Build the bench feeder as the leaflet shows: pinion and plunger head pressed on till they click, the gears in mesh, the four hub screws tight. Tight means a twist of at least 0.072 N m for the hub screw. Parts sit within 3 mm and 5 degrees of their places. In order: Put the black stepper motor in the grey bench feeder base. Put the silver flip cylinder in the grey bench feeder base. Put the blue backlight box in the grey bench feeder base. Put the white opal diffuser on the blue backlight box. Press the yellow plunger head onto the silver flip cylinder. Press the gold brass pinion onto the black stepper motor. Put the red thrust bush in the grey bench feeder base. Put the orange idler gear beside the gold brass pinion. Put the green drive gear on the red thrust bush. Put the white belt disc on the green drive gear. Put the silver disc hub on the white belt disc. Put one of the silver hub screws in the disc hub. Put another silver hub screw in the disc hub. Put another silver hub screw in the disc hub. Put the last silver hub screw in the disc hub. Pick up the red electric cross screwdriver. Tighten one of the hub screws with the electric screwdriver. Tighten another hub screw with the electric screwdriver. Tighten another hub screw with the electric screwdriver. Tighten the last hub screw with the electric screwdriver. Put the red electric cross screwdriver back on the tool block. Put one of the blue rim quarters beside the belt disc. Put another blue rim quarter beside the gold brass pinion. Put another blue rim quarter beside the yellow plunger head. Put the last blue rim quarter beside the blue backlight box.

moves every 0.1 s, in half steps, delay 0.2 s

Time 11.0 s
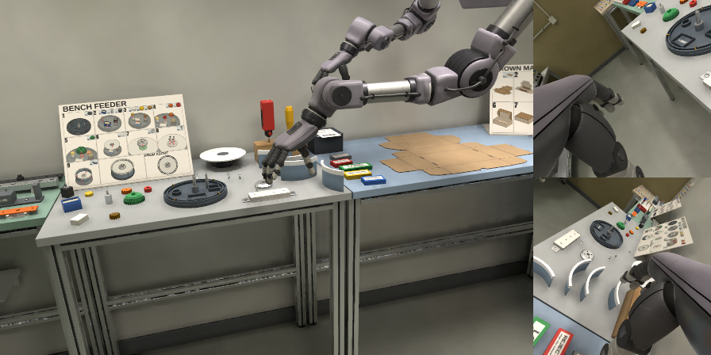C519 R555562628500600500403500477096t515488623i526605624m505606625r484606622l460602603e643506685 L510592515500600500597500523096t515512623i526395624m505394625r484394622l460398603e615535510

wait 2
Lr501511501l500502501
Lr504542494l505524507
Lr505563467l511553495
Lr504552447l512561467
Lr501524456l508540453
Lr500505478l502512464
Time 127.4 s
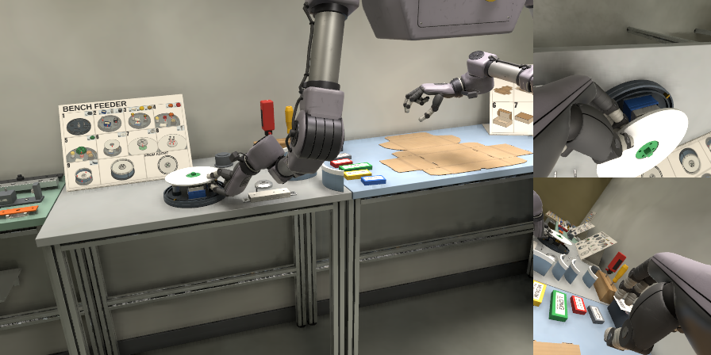C519 R622581619445583513420444519040t515519624i523574626m505575625r489540566l473538560e692548534 L453609560420503560506401514000t515461624i521448625m505450624r488457555l472460551e522556469

L500500500493500491500
hold
hold
L500500500
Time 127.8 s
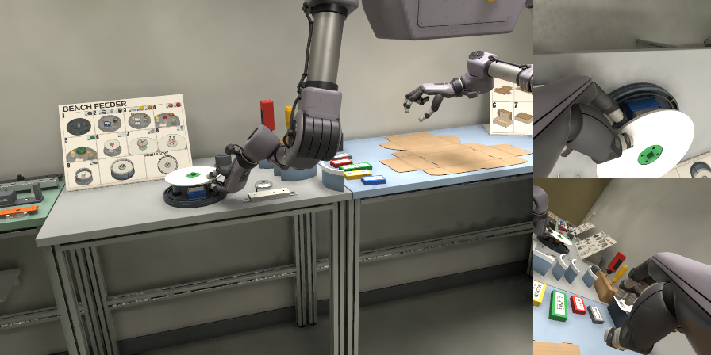C519 R622581619445583513420444519040t515519624i523574626m505575625r489540566l473538560e692548534 L453609560421515559497402521000t515461623i521447625m505449625r488457555l472460551e521556469

Lt503472487i499515493m500511494
Lt501490496i500505498m500504498
Lt500501500i500499500m500499500
hold
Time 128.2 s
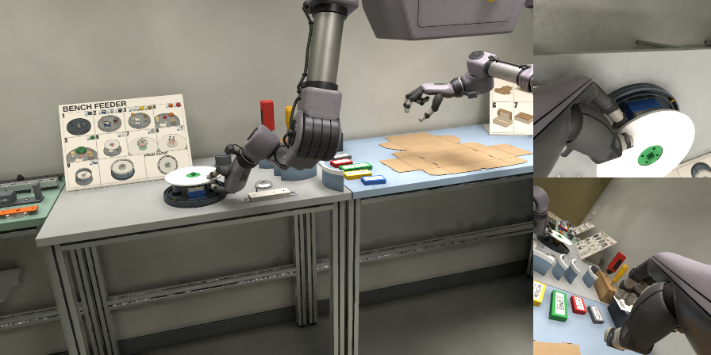C519 R622581619445583513420444519040t515519624i523574626m505575625r489540566l473538560e692548534 L453609560421515559497402521000t515461624i521447625m505449625r488457555l472460551e521556469

Li500499500
Lt500500499m500499500
Lt500502500i500497500m500497500
Lt500505500i501494500m500491500r500501503l500501502
Lt500506500r500502506l501502505
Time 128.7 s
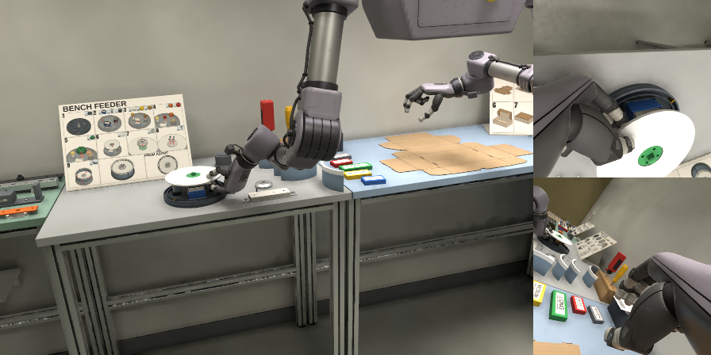C519 R622581619445583513420444519040t515519624i523574626m505575625r489540566l473538560e692548534 L453609560421515559497402521002t515464624i521445625m505447625r488457555l472460551e521556469

Lt500504500r500502507l501502506
L500500500503500498500t500500501r500502506l500501505
L505498496514498492500r500501505l500500504
L512498493525496486500l500500502
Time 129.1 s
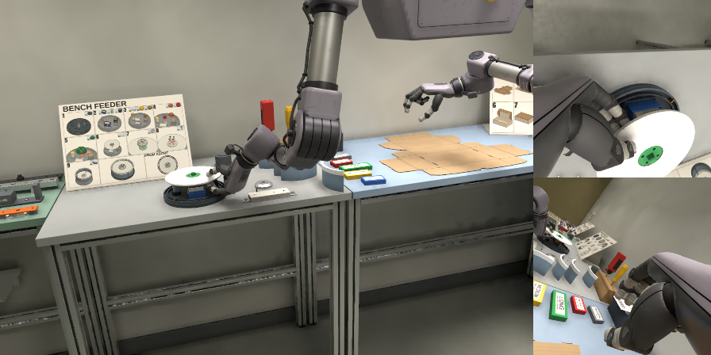C519 R622581619445583513420444519040t515519624i523574626m505575625r489540566l473538560e692548534 L453609560421515559496402520015t515469624i522439625m505439625r489459562l473462557e521556469

L528498481519496488500t500499500
L540496469r500500501
L539482472
L529468482t500502500i500498500m500499500
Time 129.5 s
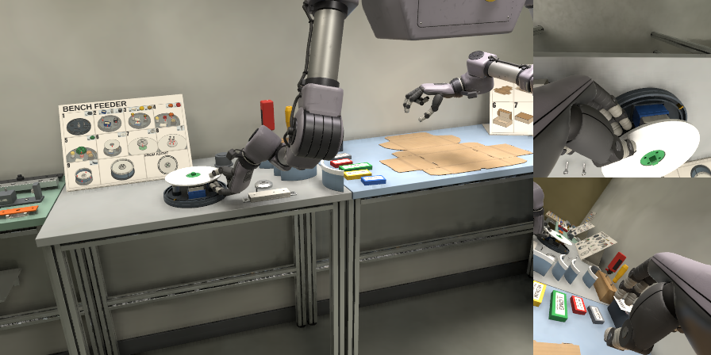C519 R621581619445583513420444519040t515519624i523574626m505575625r489540566l473538560e692548534 L457608557420514559489401509014t515468625i522439625m505439625r489460566l473462559e522554464

L518470497499498496500m500498500
L513482507497494487500
L513490517495492481500t500504500i500496500m500496500
L515496519493492478500t500501500i500498500m500499500l500500501
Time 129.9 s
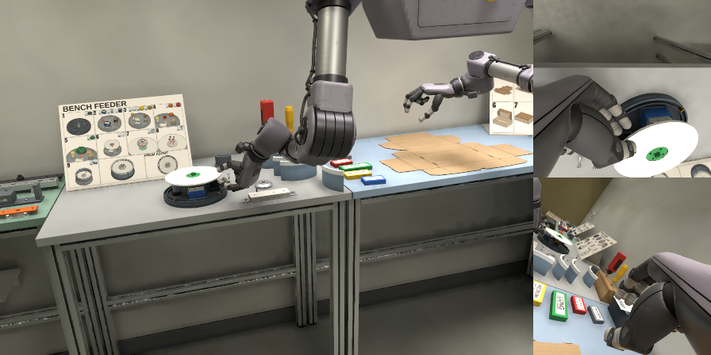C519 R622581619445583513420444519040t515519624i523574626m505575625r489540566l473538560e692548534 L463603554420517558486401509016t515469625i522437625m505437625r489460566l473462559e526552459

L515500519493492478500t500504499i500496500m500496500
L515500519493490478500t500501499i500499500m500499500
L515500519493490478500t500505500i500496500m500496500
L516500521494490476500t500502500i500498500m500498500
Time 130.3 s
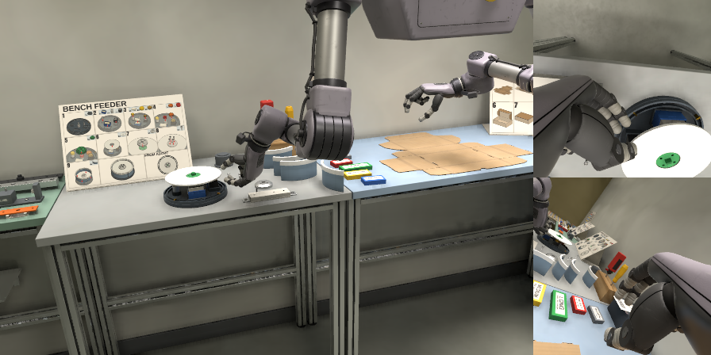C519 R622581619445583513420444519040t515519624i523574626m505575625r489540566l473538560e692548534 L467603557421533552469406512022t515472624i522434625m505434625r489460566l473462560e526555464

L516500518494490476500t500505500i500495500m500495500
L515498519493492478500t500502500i500498500m500498500
L515500519493492478500t500505500i500496500m500496500
L515500519493490475500t500502500i500498500m500498500
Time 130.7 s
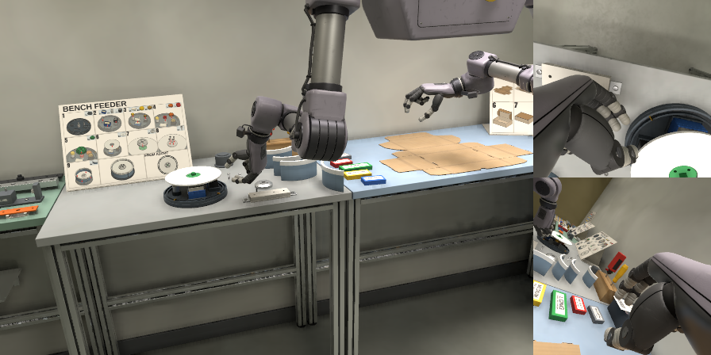C519 R622581619445583513420444519040t515519624i523574626m505575625r489540566l473538560e692548534 L471604562425550543451414514031t515476624i523430625m505430625r489460566l473462560e524558474

L513500517492490476500t500505500i500495500m500495500
L512500519493490478500t500502500i500498500m500498500
L513502520494490476500t500505500i500496500m500496500
L515500519494492476500t500502500i500499500m500499500
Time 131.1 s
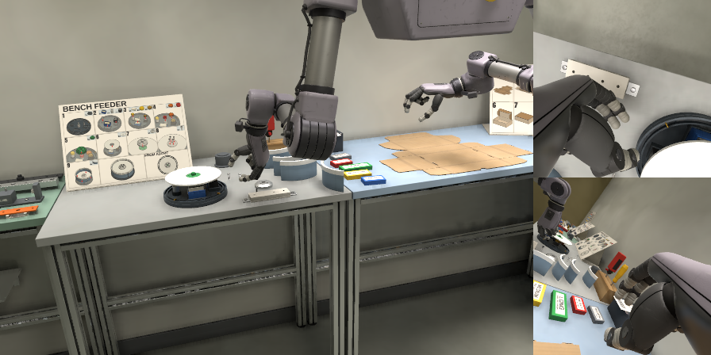C519 R622581619445583513420444519040t515519624i523574626m505575625r489540566l473538560e692548534 L475604565432565535436425515039t515480624i523426625m505426625r489460566l473462560e519560482

L513500517493492478500t500505500i500496500m500495500
L513502517493490478500t500501500i500499500m500499500
L513502520494490476500t500504500i500495500m500496500
L513500520493490475500t500501500i500498500m500499500
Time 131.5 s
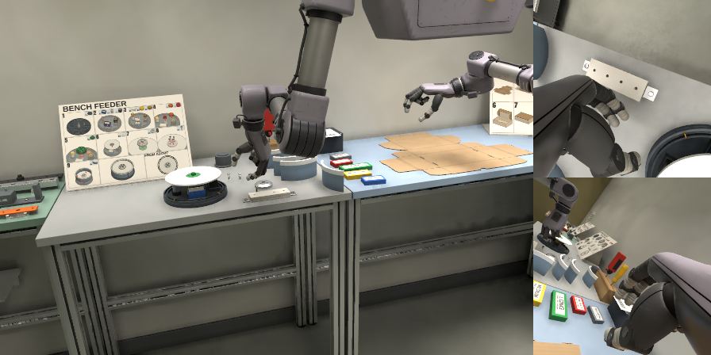C519 R622581619445583513420444519040t515519624i523574626m505575625r489540566l473537560e692548534 L478605568441576528424436514046t515484624i523423625m505423625r489460566l473462560e516560487

L518502527490486467500t500505500i500495500m500495500
L524504534488484459500t500507500i501494500m500493500
L529504541486480450500t500510500i501491500m500490500
L529506541486478445500t500508500i501492500
